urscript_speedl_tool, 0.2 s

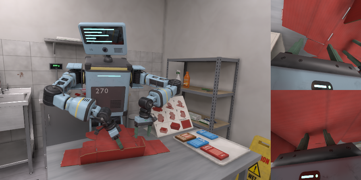R -78 462 849, 41 90 14, -33 0 94, 49. L 57 436 921, -7 100 -1, -88 -6 -47, 81. Base. Camera 480, 0 16 99, 100 -3 0

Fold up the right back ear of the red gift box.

speedl(in_tool([0.000, 0.000, 0.000, 0.00, 0.00, 0.00]), a=5) # right
rq_move(140) # right
speedl(in_tool([-0.082, -0.019, 0.052, 0.00, 0.00, 0.69]), a=5) # left
rq_move(67) # left
set_base([0.000, 0.000, 0.00])
